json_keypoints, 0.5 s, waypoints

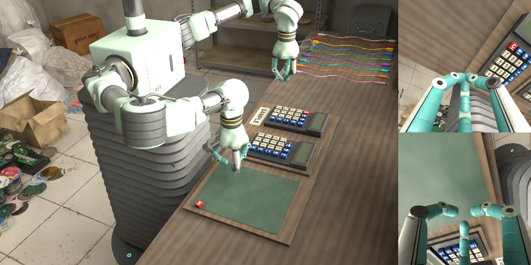R 420 -148 51, 0 1 -100, -62 78 0, 26, tips 0 -21 133, 18 10 133, -18 10 133. L 425 315 122, 0 0 -100, 88 -48 -1, 0, tips 0 9 146, 6 -3 147, -7 -3 147. Base. Camera 769 -892 744, -43 70 -57, 88 47 -8
{"right": {"points": [419.9, -149.1, 171.1, 434.5, -166.5, 51.0, 405.7, -130.3, 51.1], "thumb": [0.0, -21.2, 133.2], "index": [18.4, 10.5, 132.9], "middle": [-18.3, 10.1, 132.5]}, "left": {"points": [425.4, 314.1, 242.1, 433.8, 309.8, 122.0, 416.2, 319.4, 122.1], "thumb": [0.0, 8.7, 146.1], "index": [6.3, -2.6, 146.6], "middle": [-6.7, -2.8, 146.6]}, "base": [0.0, 0.0, 0.000]}

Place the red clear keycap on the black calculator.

{"right": {"points": [387.6, -308.0, 160.9, 404.4, -323.4, 40.9, 371.1, -291.4, 41.0], "index": [18.7, 10.4, 132.8], "middle": [-17.6, 9.7, 132.4]}, "left": {"points": [425.2, 313.2, 242.4, 433.8, 308.8, 122.3, 415.7, 318.6, 122.5], "thumb": [0.0, 5.3, 144.7], "index": [0.6, 0.3, 143.8], "middle": [-2.5, -0.7, 144.2]}, "base": [0.0, -0.1, 0.000]}
